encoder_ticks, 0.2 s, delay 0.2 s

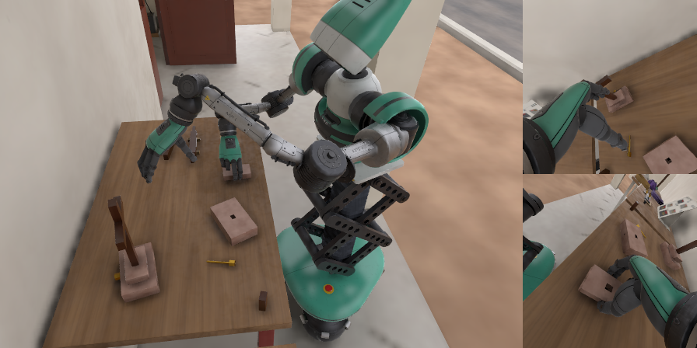R joints 22 38 -20 120 69 -85 -37, 401 -122 23, -1 1 -100, 21 98 0, 50, tips 15 11 124, 24 77 125, 7 76 125, -9 41 58, -21 39 53. L joints 102 22 -64 70 59 -96 41, 637 105 295, -10 3 -99, -99 -4 10, 96, tips 15 12 123, 21 -106 124, 4 -106 125, -13 -107 122, -28 -104 102. Torso joints 228. Base. Camera 675 824 855, -28 -71 -65, -93 36 0
2302,2485,1821,3417,2838,1080,1626,50,15,11,124,24,77,125,7,76,125,-9,41,58,-21,39,53,3204,2297,1325,2843,2716,956,2518,96,15,12,123,21,-106,124,4,-106,125,-13,-107,122,-28,-104,102,228,0,0,2048

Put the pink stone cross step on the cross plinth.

2390,2438,1786,3455,2770,1037,1819,36,16,35,121,23,64,123,6,63,122,-10,42,56,-21,41,52,3204,2298,1325,2843,2717,956,2518,96,15,12,123,21,-106,124,4,-106,125,-13,-107,122,-28,-104,102,228,0,0,2048
